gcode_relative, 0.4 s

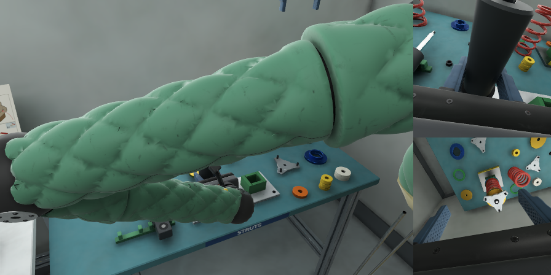R 742 7 565, 0 0 -100, 0 100 0, 110. L 553 373 124, 96 9 -26, 10 -100 0, 45. Camera -136 605 744, 79 -27 -55, -31 -95 2

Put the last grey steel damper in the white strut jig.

T1 G91 G1 X-0.5 Y-0.2 Z0.3
T2 G91 G1 X-0.2 Y0.0 Z-0.9 A0.0 B0.0 C0.0 S72.0
